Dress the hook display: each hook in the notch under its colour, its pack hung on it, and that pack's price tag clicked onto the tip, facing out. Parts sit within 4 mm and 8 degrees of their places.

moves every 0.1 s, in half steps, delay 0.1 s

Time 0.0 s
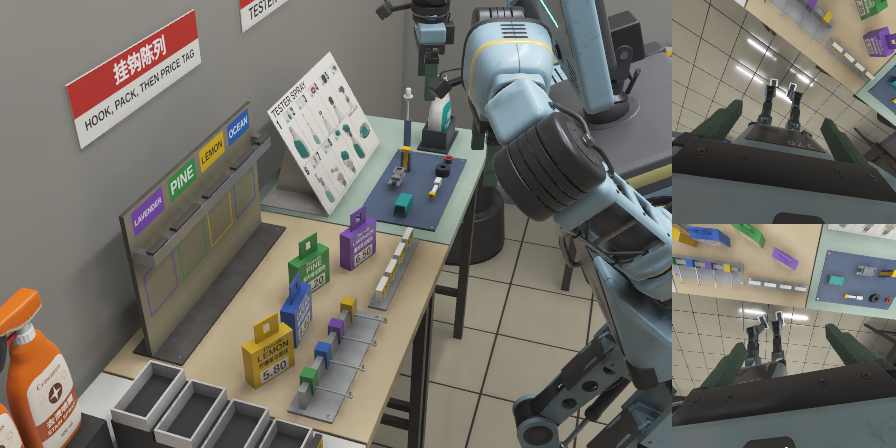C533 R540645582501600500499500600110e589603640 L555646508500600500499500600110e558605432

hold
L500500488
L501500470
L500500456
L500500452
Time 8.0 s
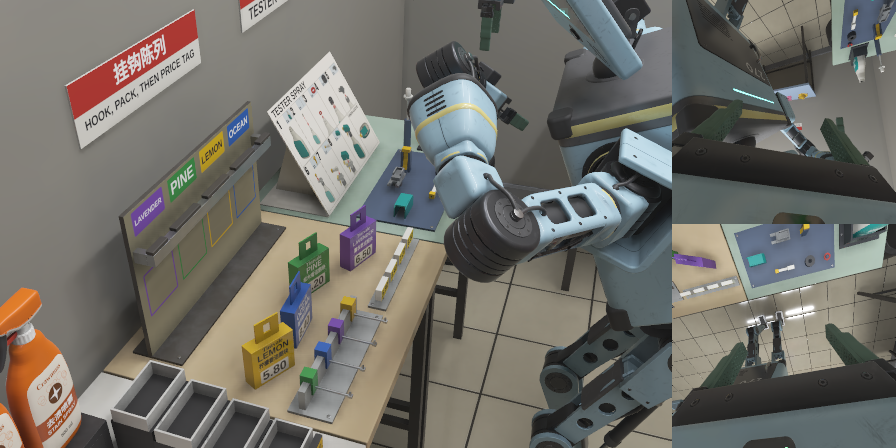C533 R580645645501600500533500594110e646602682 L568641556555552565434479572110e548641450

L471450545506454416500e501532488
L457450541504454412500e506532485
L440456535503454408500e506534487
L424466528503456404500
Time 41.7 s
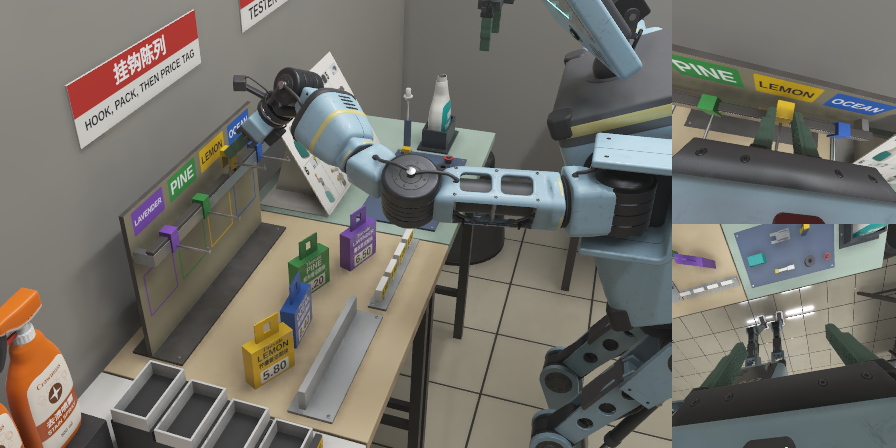C533 R580645645501600500533500594110e646603682 L442677580433571523534501594023e527660511

hold
hold
L498504500
L496508500
L498518500
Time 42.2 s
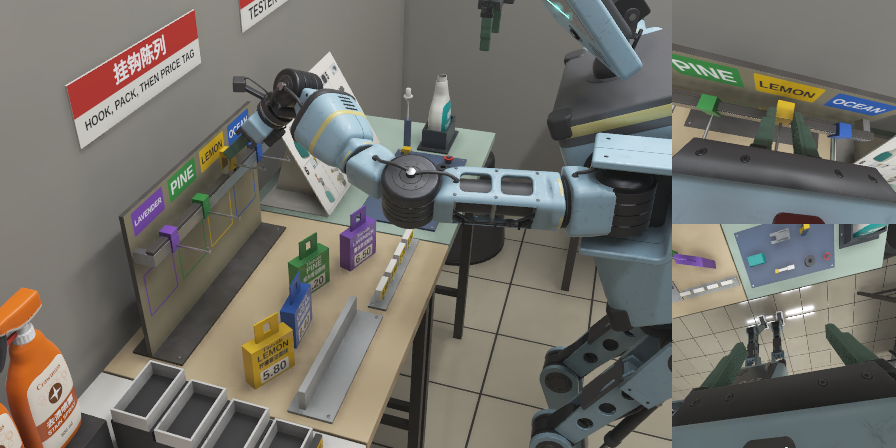C533 R580645645501600500533500594110e646603682 L441678579433571523534501594023e527660511

L500526500
L500534500
L500536500
L500532500
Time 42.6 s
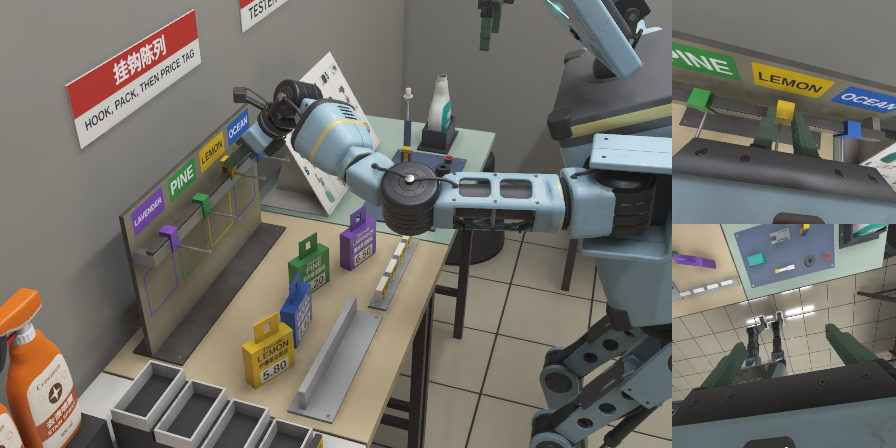C533 R580645645501600500533500594110e646603682 L441683580433571523534501594023e527663511

L500524500
L500512500
hold
hold
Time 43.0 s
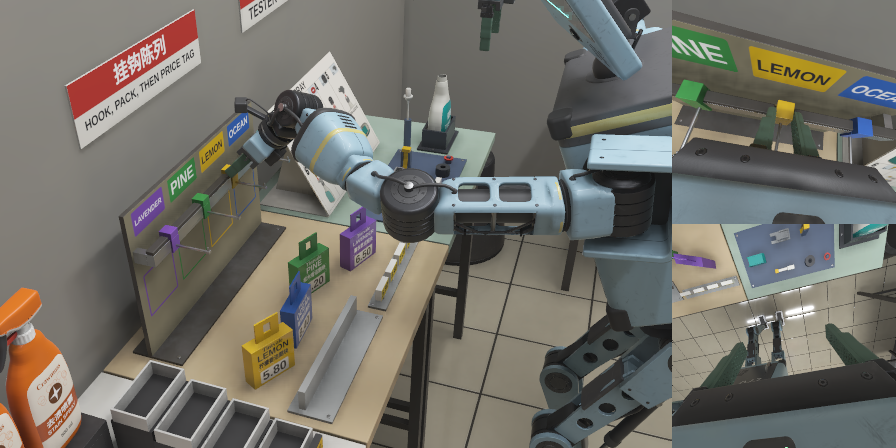C533 R580645645501600500533500594110e646603682 L441688580433570523534501594023e527666510

L498502500500500498510
hold
hold
hold
L504496498
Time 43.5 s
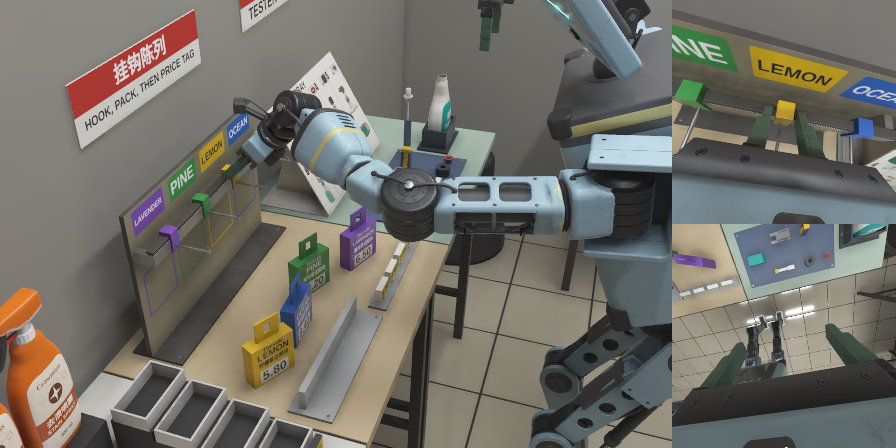C533 R580645645501600500533500594110e646603682 L441688580434571523534500594033e527666510

L515486494
L530482487498502500537e498492468
L547502479498508498500e498506445
L561530473497516494500e502524430
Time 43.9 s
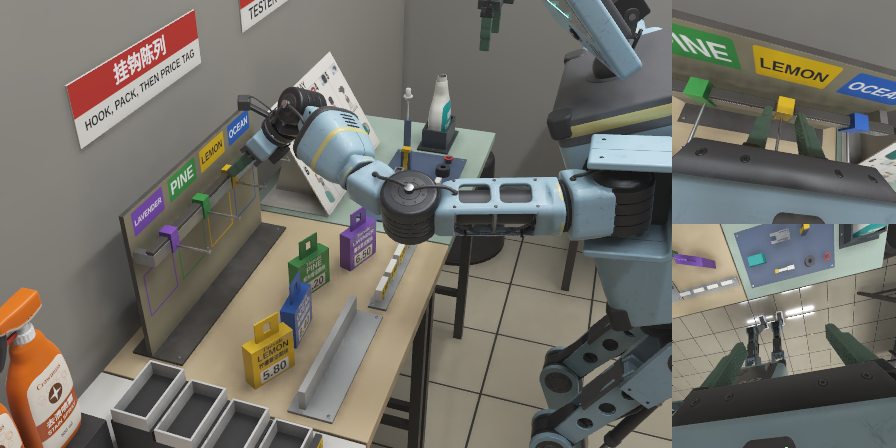C533 R580645645501600500533500594110e646603682 L444686578434571523534501594038e527665507

L572558466495520491500e507538420
L579564463495522491500e514538417
L583572461495524489500
L583570461495526489500
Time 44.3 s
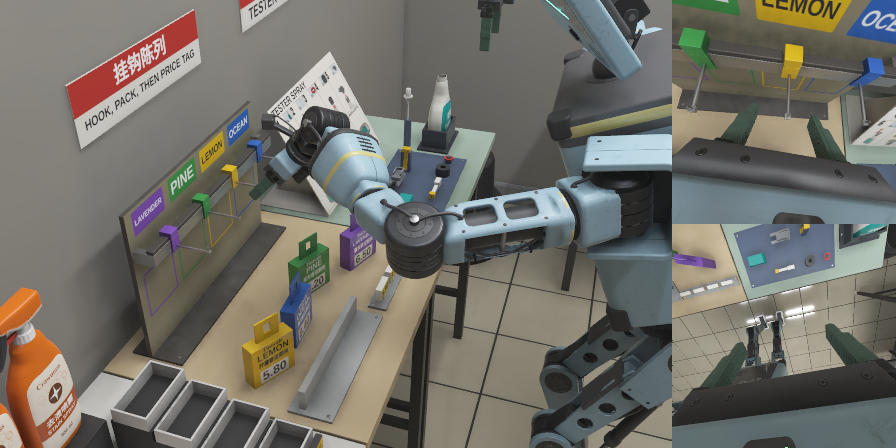C533 R580645645501600500533500594110e646603682 L462697570442576531549502587070e530674485

L583572463493526489500
L579570465495524489500
L562556471497518492500
L545538479497514494500
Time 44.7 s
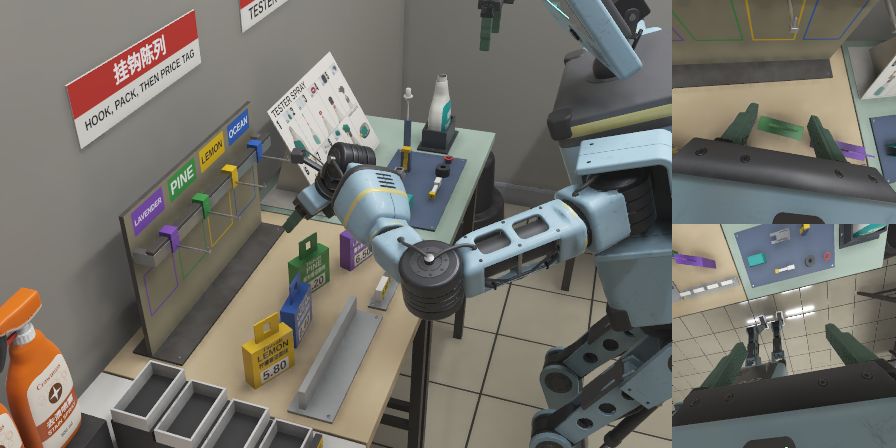C533 R580645645501600500533500594110e646603682 L477711563453580537562501578070e534679474

L523518491
hold
hold
hold
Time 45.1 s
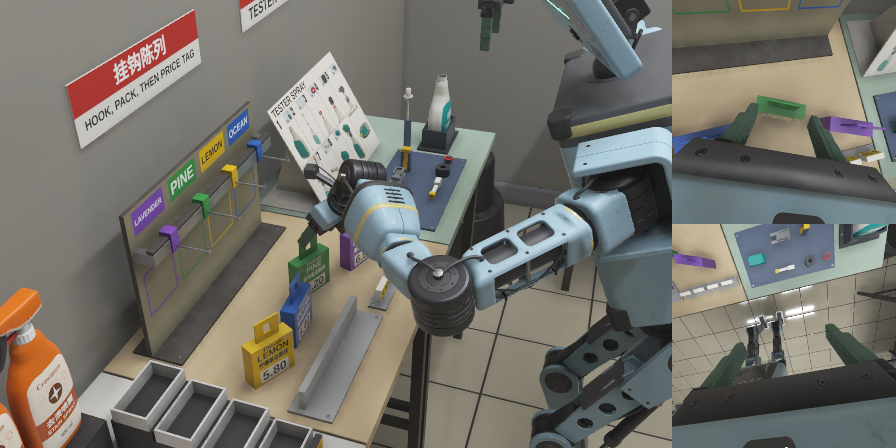C533 R580645645501600500533500594110e646603682 L483716561457582538567500574070e536681469

L493512505e497498506
L487524511
L480532516
L480536518
